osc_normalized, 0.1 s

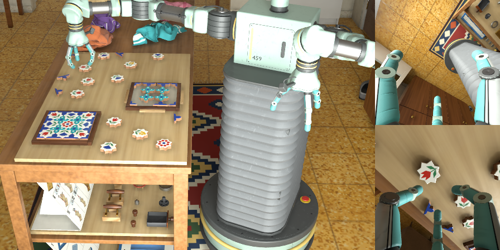R 156 -814 76, 0 0 -100, 66 75 0, 66, tips 0 -42 146, 35 20 146, -35 21 147. L 425 189 224, 0 0 -100, 0 -100 0, 142, tips 0 82 147, 71 -41 147, -71 -41 147. Base. Camera 1767 400 1018, -77 -34 -54, -41 91 1

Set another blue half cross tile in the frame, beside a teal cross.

[0.000, 0.000, 0.000, 0.000, 0.000, 0.000, 0.06, 0.000, 0.000, 0.000, 0.000, 0.000, 0.000, 0.000, 0.000, 0.000, -0.003, -0.001, 0.001, 0.000, 0.000, 0.000, -1.00, 0.000, 0.000, 0.000, 0.000, 0.000, 0.000, 0.000, 0.000, 0.000, -0.067, -0.055, 0.056]
